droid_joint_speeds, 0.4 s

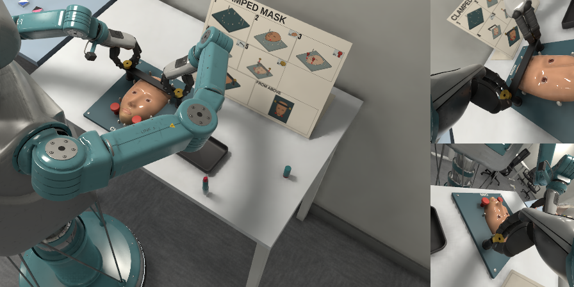R joints 75 14 -75 56 105 -86 -90, 490 -52 77, 0 0 -100, -61 79 -1, 18, tips 15 30 124, 24 63 124, 7 64 125. L joints 36 36 -46 122 27 -82 38, 448 137 76, 0 0 -100, -95 32 0, 18, tips 14 -30 124, 25 -63 125, 5 -62 125. Torso joints 350. Base. Camera -46 -733 1154, 38 38 -84, 72 -69 2

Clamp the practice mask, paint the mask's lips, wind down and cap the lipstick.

[-0.13, 0.61, -0.11, 1.13, -0.60, 1.12, 2.10, 0.99, 0.000, 0.003, -0.001, 0.000, 0.001, 0.001, -0.001, -0.004, 0.000, 0.41, 0.26, -0.16, -0.57, 1.66, 0.62, -2.23, 0.97, 0.000, 0.000, 0.000, 0.000, 0.000, 0.000, 0.000, 0.000, 0.000, -0.001, 0.000, 0.000, 0.000]
